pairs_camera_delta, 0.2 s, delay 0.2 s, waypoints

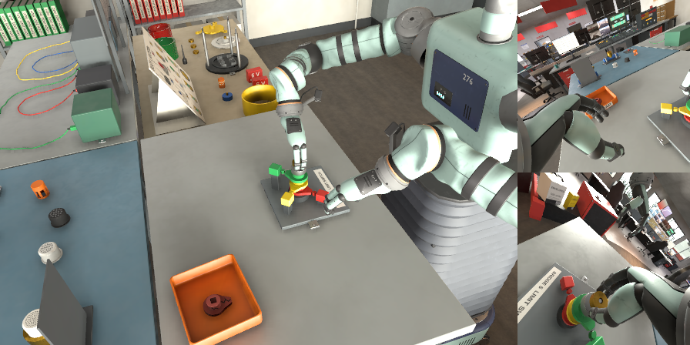R 99 -29 988, 7 75 66, 6 66 -75, 24, tips 13 22 104, 20 59 105, 5 59 105. L 169 59 780, -7 46 88, 93 -28 23, 48, tips 13 -8 105, 20 -70 106, 5 -70 106. Base. Camera 754, -7 -76 -65

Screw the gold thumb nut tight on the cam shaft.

R: position x=+0 y=+0 z=+1 rotation rx=+4.2 ry=+41.4 rz=+35.9 grip=-15 thumb thumb_x=+2 thumb_y=+14 thumb_z=-4 index index_x=-1 index_y=-8 index_z=-2 middle middle_x=+0 middle_y=-8 middle_z=-2 | L: position x=-1 y=+0 z=+0 rotation rx=-0.2 ry=-0.2 rz=-0.5 grip=+1 thumb thumb_x=+0 thumb_y=+0 thumb_z=+0 index index_x=+0 index_y=+0 index_z=+0 middle middle_x=+0 middle_y=+1 middle_z=+0 | base forward=+0 left=+0 turn_left=+0.0
